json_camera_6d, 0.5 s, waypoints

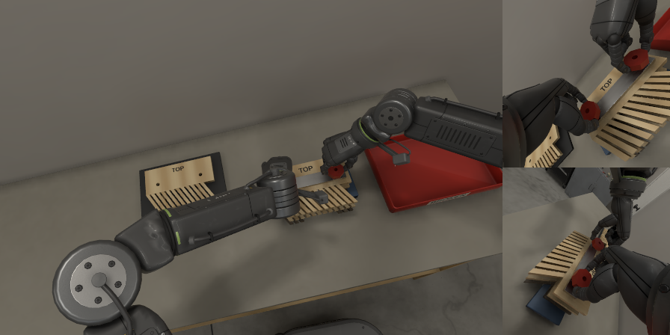R 195 5 744, 13 42 90, -97 24 3, 18, tips 14 19 104, 12 61 105, 5 38 53, -8 34 48, -18 34 44. L 78 35 745, 12 44 89, 1 90 -44, 18, tips 13 -19 104, 13 -62 106, 5 -38 54, -8 -35 48, -18 -34 44. Base. Camera 814, -11 -43 -90
{"right": {"position": [0.195, 0.005, 0.744], "rotation": [0.201, 0.876, -0.439, -0.971, 0.238, 0.030], "gripper": 0.018, "thumb": [0.014, 0.019, 0.104], "index": [0.012, 0.061, 0.105], "middle": [0.005, 0.038, 0.053], "ring": [-0.008, 0.034, 0.048], "little": [-0.018, 0.034, 0.044]}, "left": {"position": [0.078, 0.035, 0.745], "rotation": [0.993, -0.061, -0.099, 0.011, 0.897, -0.442], "gripper": 0.018, "thumb": [0.013, -0.019, 0.104], "index": [0.013, -0.062, 0.106], "middle": [0.005, -0.038, 0.054], "ring": [-0.008, -0.035, 0.048], "little": [-0.018, -0.034, 0.044]}, "base": [0.000, 0.000, 0.000]}

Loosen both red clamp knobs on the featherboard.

{"right": {"position": [0.194, 0.006, 0.743], "rotation": [0.628, 0.668, -0.399, -0.770, 0.608, -0.194], "gripper": 0.017, "thumb": [0.014, 0.019, 0.104], "index": [0.012, 0.062, 0.105], "middle": [0.005, 0.038, 0.054], "ring": [-0.009, 0.035, 0.047], "little": [-0.018, 0.035, 0.043]}, "left": {"position": [0.078, 0.034, 0.745], "rotation": [0.876, -0.469, 0.112, 0.469, 0.773, -0.427], "gripper": 0.004, "thumb": [0.014, -0.019, 0.104], "index": [0.013, -0.061, 0.105], "middle": [0.005, -0.037, 0.054], "ring": [-0.008, -0.035, 0.048], "little": [-0.018, -0.035, 0.044]}, "base": [0.000, 0.000, 0.000]}
